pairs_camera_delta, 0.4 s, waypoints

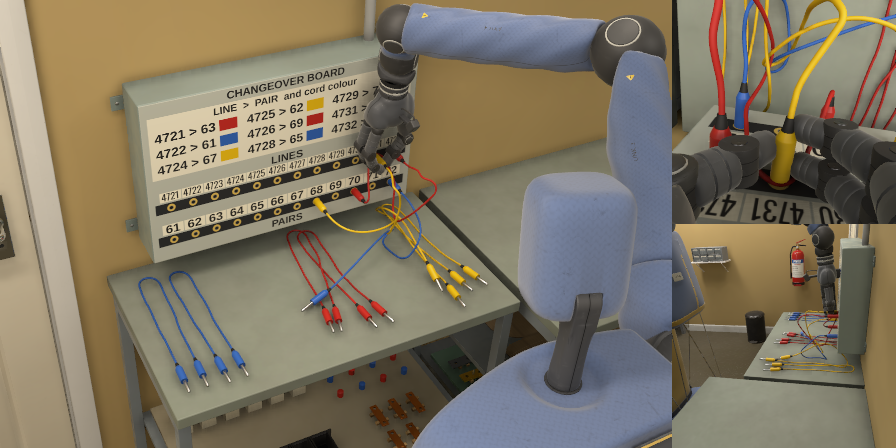R 98 -137 2026, -9 73 68, -84 30 -44, 6, tips 0 -15 176, 15 13 177, -15 14 178. Base. Camera 1312, 3 -80 -60

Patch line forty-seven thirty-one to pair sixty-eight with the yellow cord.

position x=-4 y=-5 z=+6 rotation rx=+0.4 ry=+0.0 rz=+0.2 grip=-6 thumb thumb_x=+0 thumb_y=+37 thumb_z=-23 index index_x=+0 index_y=-31 index_z=-16 middle middle_x=+0 middle_y=-31 middle_z=-17 | base forward=+0 left=+0 turn_left=+0.0
